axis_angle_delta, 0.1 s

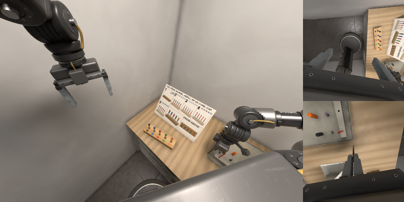R 246 -446 160, 0 0 -100, -60 80 0, 4. L 431 119 543, -8 -2 -100, 25 -97 0, 110. Base. Camera 128 -20 792, 67 -17 -72, -24 -97 0

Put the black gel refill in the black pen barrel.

right position: 4.0 3.9 0.4; rotation: -0.10 0.03 0.99 4.5; gripper: 0.0
left position: 0.0 0.0 0.0
base: 0.0 0.0 0.0
